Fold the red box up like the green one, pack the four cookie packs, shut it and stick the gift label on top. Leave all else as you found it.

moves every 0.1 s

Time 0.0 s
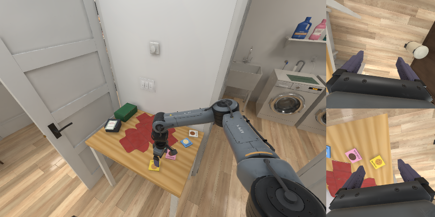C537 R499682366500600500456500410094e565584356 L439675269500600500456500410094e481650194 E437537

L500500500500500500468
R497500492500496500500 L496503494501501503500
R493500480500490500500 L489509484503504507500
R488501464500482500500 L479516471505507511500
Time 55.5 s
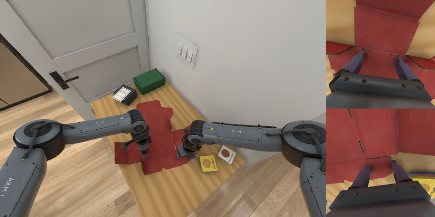C555 R533692305494600498596506526062e591578281 L476691316500600500474500596088e418589286 E504555

R496493498
R495489498
R493486497
R490483497
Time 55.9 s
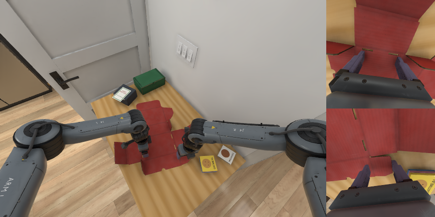C555 R532687305494600498596506526062e591575281 L476691316500600500474500597088e418589286 E504555

R487481496
R482481495499499503500
R477483493499499504500
R472488492499500505500
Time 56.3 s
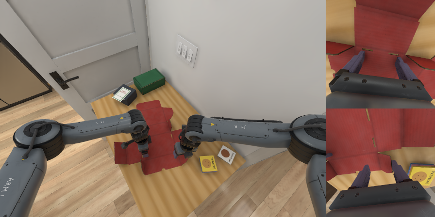C555 R526679303492600498596508526062e590571282 L476692316500600500474500597088e418589286 E504555

R469494491499500505500
R468502491498499506500
R470510491498499506500
R475519493499500506500
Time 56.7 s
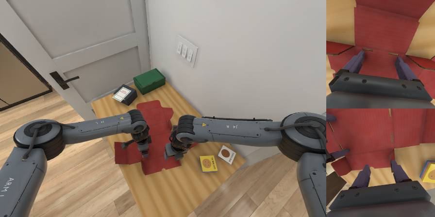C555 R513676300486599496596514526061e585572283 L476692316500600500474500597088e418589286 E504555

R482525494499500505500
R487526495499500504500
R492523497499500504500e494515500
R497515498
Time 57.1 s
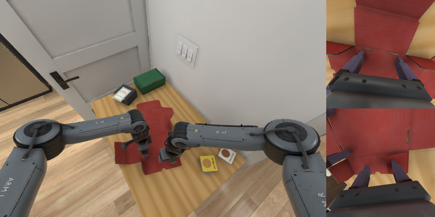C555 R506687298481598495595520525061e581580283 L476691316500600500474500597088e418589286 E504555

R501502500
R506486501500500498500
R512472501501501497500
R521470494501509497500
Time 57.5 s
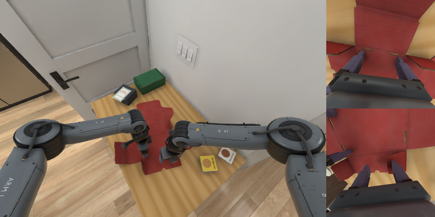C555 R509682299482598496595518525061e583577283 L476691316500600500474500597088e418589286 E504555

R529476486500518497500
R529485484500530498500
R525492486501540498483e526501490
R522499486502543499500e521504491
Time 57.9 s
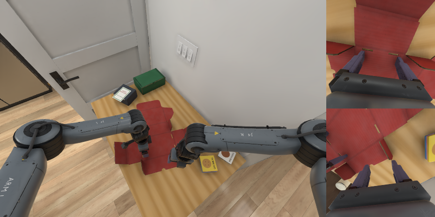C555 R520674293486599504597515483061e596574279 L476692316500600500474500597088e418589286 E504555

R520503488503544500500e517508492
R518509488502544501500e514514493
R515513489503544503500e509519493
R513520489504545505500e506522493
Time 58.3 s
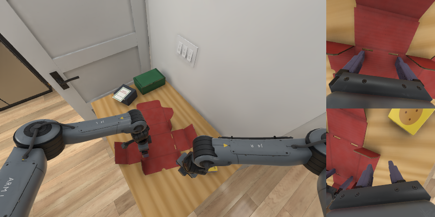C555 R528677288490598517565519427044e603580276 L476691316500600500474500597088e418589286 E504555

R509525490504542506500
R506525492503528504500
R504523494501514502500
R503514497
